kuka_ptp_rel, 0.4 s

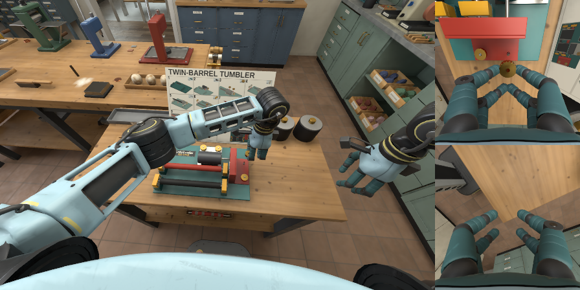R joints 96 96 -92 135 -88 93 -113, 328 -344 176, 1 0 -100, 88 -47 0, 30, tips 18 -23 131, 19 23 131, -19 23 131, -19 -23 131. L joints 69 -8 -75 68 -114 98 70, 442 -107 97, -3 1 -100, 100 -2 -3, 20, tips 18 18 131, 19 -18 130, -19 -6 130, -19 6 130. Torso joints 771. Base. Camera 126 2 581, 58 5 -81, 8 -100 0

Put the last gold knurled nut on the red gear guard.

R: PTP_REL {A1 -0.02, A2 0.11, A3 -0.02, A4 -0.06, A5 -0.01, A6 -0.04, A7 -0.16}
R: GRIP(29.9)
L: PTP_REL {A1 0.02, A2 -0.31, A3 -0.12, A4 -0.44, A5 -0.03, A6 -0.15, A7 -0.07}
L: GRIP(5.1)
